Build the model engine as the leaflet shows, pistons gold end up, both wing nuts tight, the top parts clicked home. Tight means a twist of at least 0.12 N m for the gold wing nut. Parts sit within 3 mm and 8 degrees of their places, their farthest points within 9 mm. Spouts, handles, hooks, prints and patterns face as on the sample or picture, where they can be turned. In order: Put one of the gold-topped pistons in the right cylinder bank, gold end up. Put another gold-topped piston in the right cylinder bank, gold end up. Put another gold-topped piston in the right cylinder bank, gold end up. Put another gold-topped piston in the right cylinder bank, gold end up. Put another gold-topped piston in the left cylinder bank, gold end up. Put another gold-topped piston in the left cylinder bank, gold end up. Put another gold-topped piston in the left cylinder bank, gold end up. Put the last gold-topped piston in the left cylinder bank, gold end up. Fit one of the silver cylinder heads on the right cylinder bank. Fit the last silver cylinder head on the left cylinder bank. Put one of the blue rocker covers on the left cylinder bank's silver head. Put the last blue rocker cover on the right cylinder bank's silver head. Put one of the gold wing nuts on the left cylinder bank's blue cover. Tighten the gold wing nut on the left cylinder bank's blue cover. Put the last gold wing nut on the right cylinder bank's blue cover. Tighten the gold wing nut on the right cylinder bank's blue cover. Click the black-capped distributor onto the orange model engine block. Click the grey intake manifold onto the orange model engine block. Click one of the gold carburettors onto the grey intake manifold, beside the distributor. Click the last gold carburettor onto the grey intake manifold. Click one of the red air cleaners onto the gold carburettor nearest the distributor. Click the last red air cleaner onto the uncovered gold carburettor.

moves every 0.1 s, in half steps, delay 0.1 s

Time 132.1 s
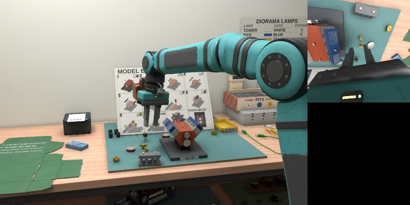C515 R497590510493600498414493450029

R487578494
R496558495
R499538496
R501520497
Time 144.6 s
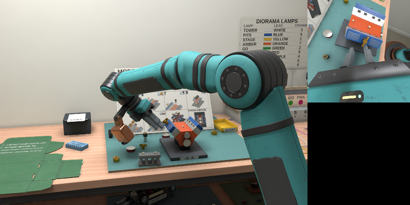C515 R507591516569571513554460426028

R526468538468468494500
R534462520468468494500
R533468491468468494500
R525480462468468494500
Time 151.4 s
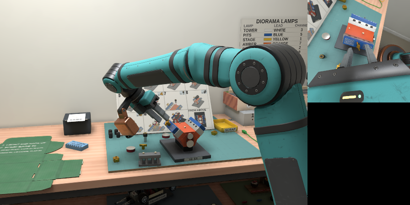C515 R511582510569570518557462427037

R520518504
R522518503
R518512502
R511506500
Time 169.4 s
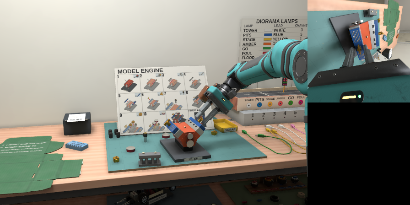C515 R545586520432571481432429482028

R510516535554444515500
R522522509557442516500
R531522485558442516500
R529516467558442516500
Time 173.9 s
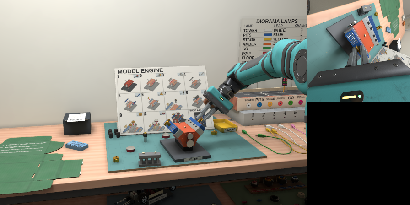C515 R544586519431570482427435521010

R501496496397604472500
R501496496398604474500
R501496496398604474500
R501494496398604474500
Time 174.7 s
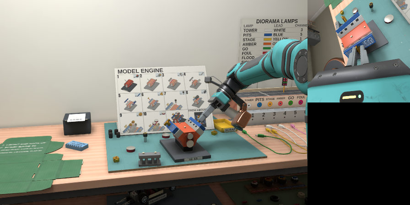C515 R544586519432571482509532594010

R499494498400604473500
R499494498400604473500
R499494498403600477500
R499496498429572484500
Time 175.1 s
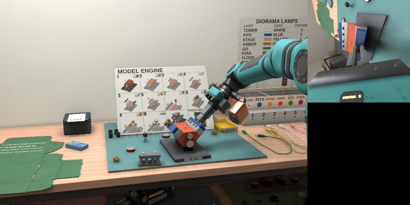C515 R544586519432571482559567545010

R499496498459542493500
hold
hold
hold
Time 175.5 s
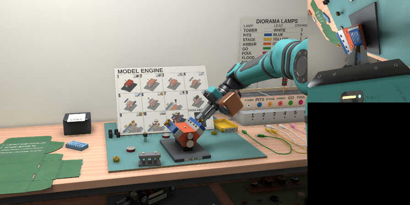C515 R544586519432571481570571513010

R501498497500500500500
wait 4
R499498498502498499526
hold
hold
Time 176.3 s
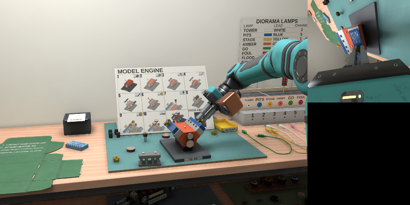C515 R544586519432571481570570513021

R501498497500500500500
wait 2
R501496497512490504500
R501496497537460510500
R501496497565432517500
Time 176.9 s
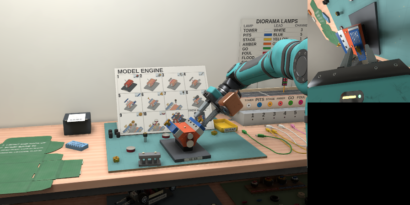C515 R544586519432571481570570514036

R502498499586410523500
R500498500593402525500
R501498497598400525500
R499496498598400525500
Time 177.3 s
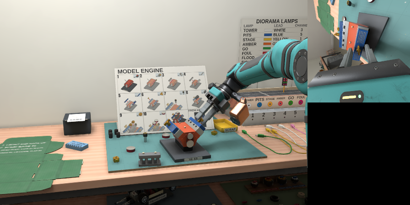C515 R544586519432571481545561566036

R501496497598400525500
R501496497598400525500
R501498497598400525500
R501498497598400525500
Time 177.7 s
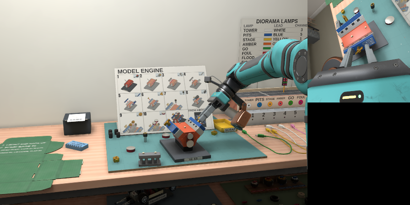C515 R544586519432571481491517598036

R501498497596400526500
R501498497596400526500
R501498497596400526500
R501498497598400527500
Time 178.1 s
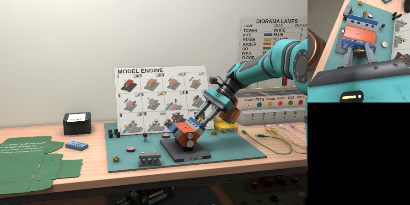C515 R544586519432571481442464573036

R501496497598400527500
R501496497586412523500
R499496498558440516500
R499498498
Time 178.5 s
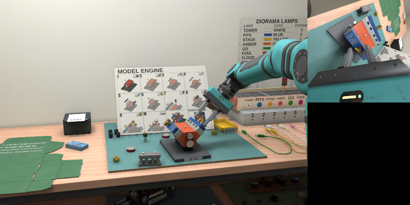C515 R544586519432571481427432506036

hold
hold
hold
R502498499500500500463
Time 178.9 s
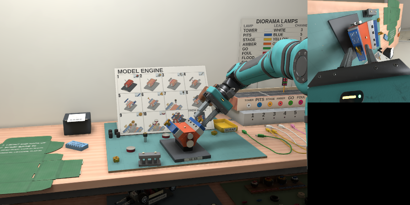C515 R544586519432571481430430487036

hold
hold
R501496497
hold
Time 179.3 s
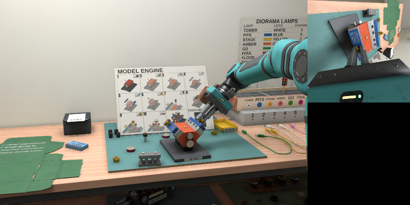C515 R544586519432571481430430487010

hold
R501496497470532493500
R501496497442562484500
R501496497416588478500
R501496497409594477500
R501498497523478505500
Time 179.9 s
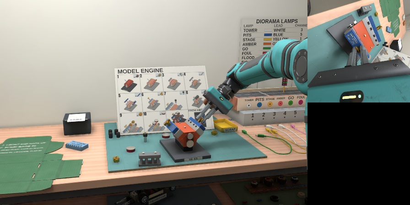C515 R544586519432571481427435521010

hold
R501498497565432517500
hold
hold
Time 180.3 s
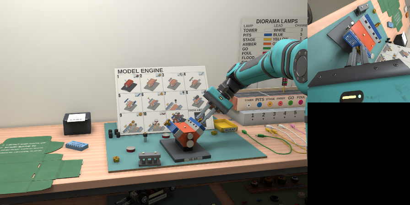C515 R544586519432571481427435518011

R501498497493508498500
R501498497479522495500
R501498497478522493500
R502498499486514496500
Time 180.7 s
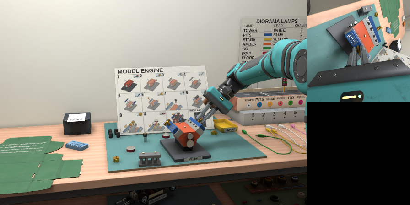C515 R544586519432570481427433514011

hold
hold
hold
R501498497485516495500
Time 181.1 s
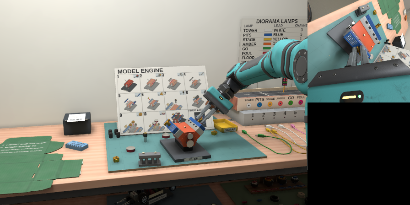C515 R544586519432570481427435522011

R501498497474528492500
R501498497474528492500
R501498497483518495500
hold
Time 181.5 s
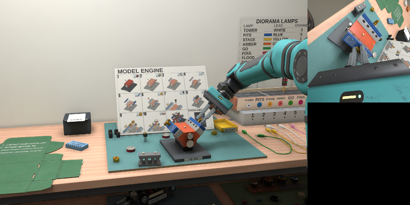C515 R544586519432570481429441538011

hold
hold
hold
R502498499485516495500
R502498499474528492500
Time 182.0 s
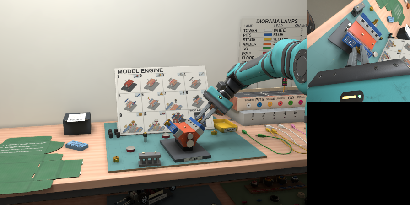C515 R544586519432571481429442540010

R501498497474528492500
hold
R501498497490510497500
hold
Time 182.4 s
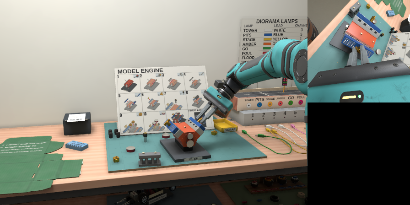C515 R544586519432571482433449554011

hold
hold
R501498497497502499510
hold
hold
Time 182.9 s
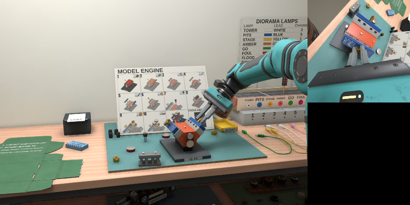C515 R544586519432571482433450555011

hold
hold
hold
R508488499493508498500
R516478503486516496500
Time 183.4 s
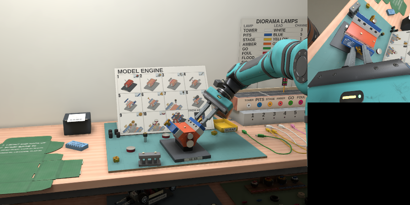C515 R544586519432571481433451556021

R522456509486516496500
R520438516490510495500
R495424523497504492500
R459422529501500485500
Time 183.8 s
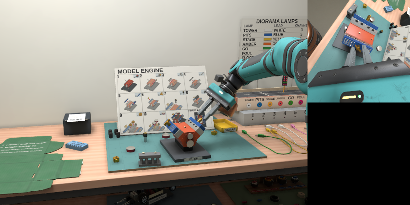C515 R547581520432571482437456564021

R418428531505500473500
R388440532510502461503
R371464532511502454500
R366490534513502451503
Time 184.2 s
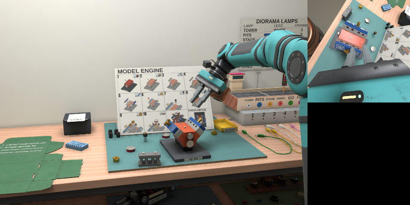C515 R537570525441579483432463563024

R366524534513502451500
R370552533514504449503
R377578530514504449500
R385594529514504449503
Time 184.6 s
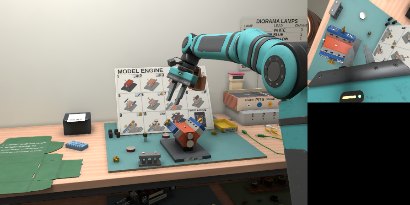C515 R516572531466593490425479562030

R397600527513502453500
R410600523511502460500
R429592516509502471500
R449580511506502481500
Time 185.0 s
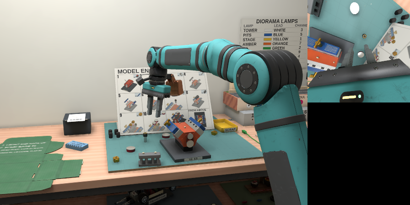C515 R499588536492600497422496563033

R470562506
R485542501
R495524498
hold
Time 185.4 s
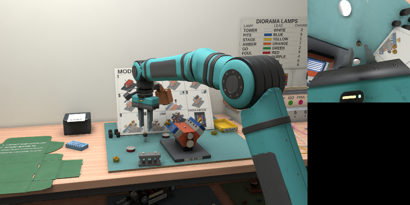C515 R492599537500600499423501563033

hold
hold
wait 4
R502504499
R501512497
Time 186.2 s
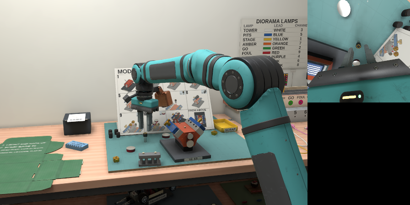C515 R492601537500600500423500563033

R503526497
R503536497
R503534497
R501526497
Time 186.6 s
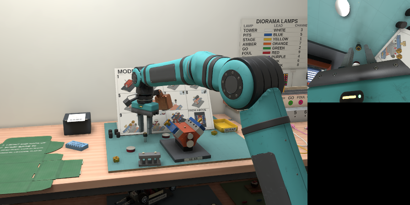C515 R492606537500600499423500563033

R501514497
hold
hold
hold
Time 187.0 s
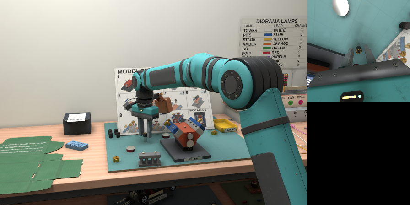C515 R492609537500600500423500563033

R501496497500500500476
hold
hold
hold
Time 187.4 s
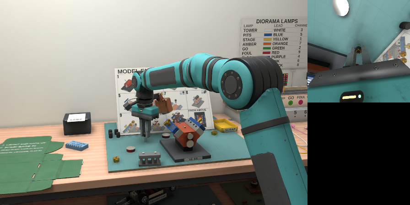C515 R492609537500600499423501563016

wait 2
R502488499
R502476499
R506452498
R513430494501498502500
R528404488501492502500
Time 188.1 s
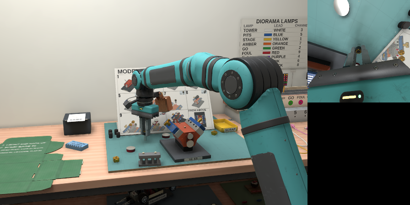C515 R492606537500600499423501563016

R547388484500486500500
R571380478500480500500
R588382472500476500500
R603400466500476500500
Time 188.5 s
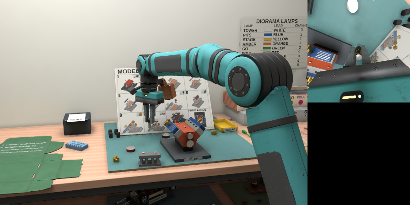C515 R498590535500600500419500558016

R610420464500476500500
R612452463499478498500
R608480464499482498500
R588508472499488498500
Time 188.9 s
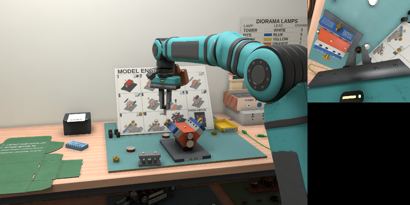C515 R514577530500600499412500547016

R562530478
R538534487
R518530492
R507516495
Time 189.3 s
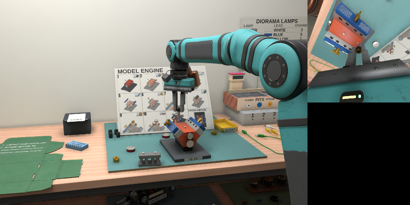C515 R526580527500600499410501543016

hold
hold
hold
hold
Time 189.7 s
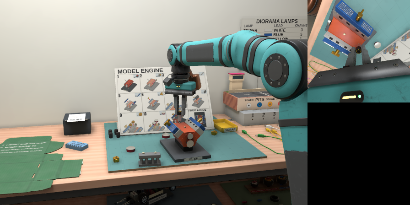C515 R527582527501600499410501543016

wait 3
R502498499
R502502499
R504504499
R503508497
R503508497
R501510497
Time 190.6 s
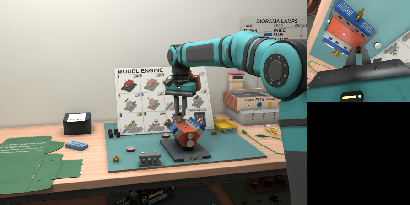C515 R527583527501600499410501543016

R502510499
R502512499
R502514499
R501514497
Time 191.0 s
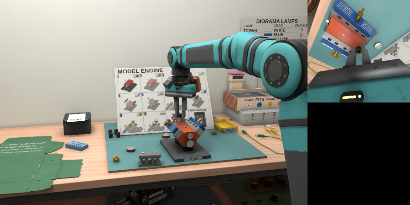C515 R527585527500600499409501543016

R501516497
R502516499500500500500
hold
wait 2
R502520499
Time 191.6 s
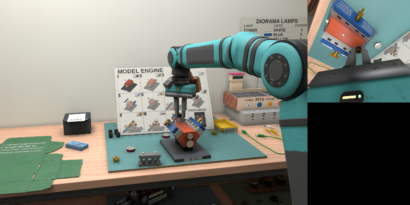C515 R527585527500600499409500543016

R501524497
R501530497
R503532497
R504536499
R504536499
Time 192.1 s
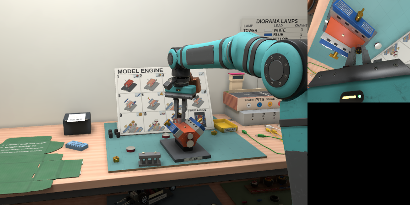C515 R527586527500600500409500542017

hold
hold
hold
hold
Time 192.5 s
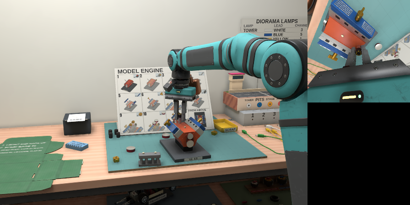C515 R527587527500600500409500542016

hold
R504512499
R504504499
R504498499
R504494499
hold
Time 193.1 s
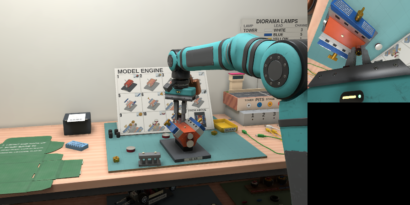C515 R527588527500600499409500542016

hold
hold
R501496497500500500500
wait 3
R503496497500500500511
hold
hold
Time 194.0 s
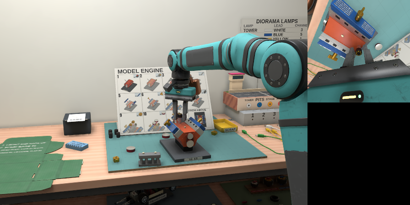C515 R527587527500600499409500542027

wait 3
R502486499
R502470499
R501448497
R500430494
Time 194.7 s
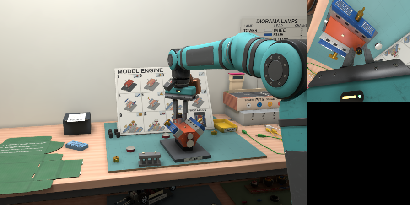C515 R527586527500600499409500542027

R492426484
R482432468500504500500
R467458448500516500500
R452484430500530500503
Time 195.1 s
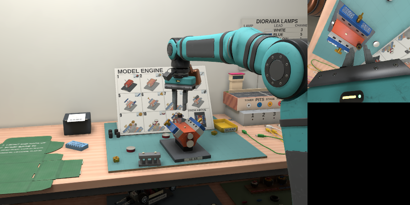C515 R526576525500600499410500543027

R443514416500550500500
R438532407500566500506
R436546402500576500500
R434552400500580500504
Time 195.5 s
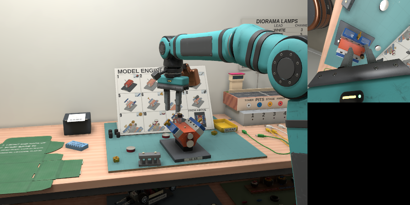C515 R517576513500600500422500562034

R434556402500582500500
R435558404500582500504
R441558410501578502500
R446560419501568502500
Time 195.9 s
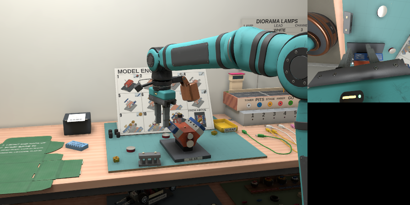C515 R507585498500600500456500590042

R455560433501552502500
R467560448500534500500
R480550467
R492536482
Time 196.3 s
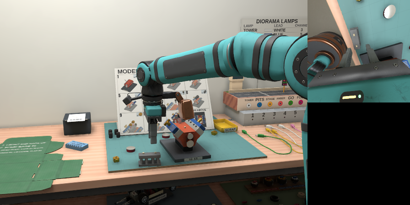C515 R499595486500600501487499599042

R497520492
hold
hold
hold
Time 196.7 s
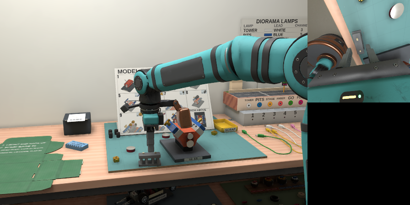C515 R498600484500600500490500600042

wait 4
R499504498
R499512498
R497526499
R500536500
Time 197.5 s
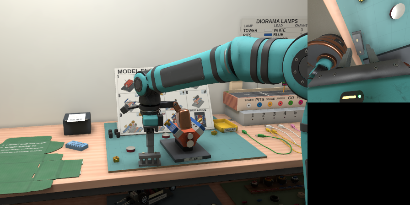C515 R497601485500600500490500600042

R500536500
R502528499
R501516497
hold
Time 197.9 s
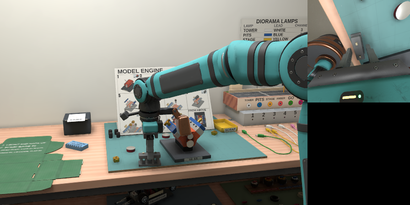C515 R497607485500600500490500600042

hold
hold
R501496497500500500473
hold
